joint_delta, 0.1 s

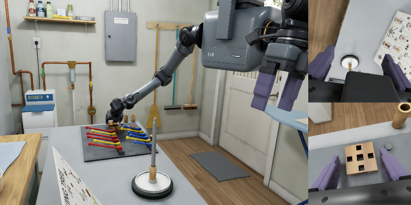R joints -12 42 -7 81 11 -88 -71, 285 -648 51, -27 -68 -68, -93 37 0, 74. L joints 135 55 -137 94 -72 24 -155, 522 413 434, 12 -10 -99, 98 -15 14, 94. Torso joints 779. Base. Camera 1037 610 550, -64 -73 -24, -76 65 4

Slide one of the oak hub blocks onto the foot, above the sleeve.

R505495503468495531500500
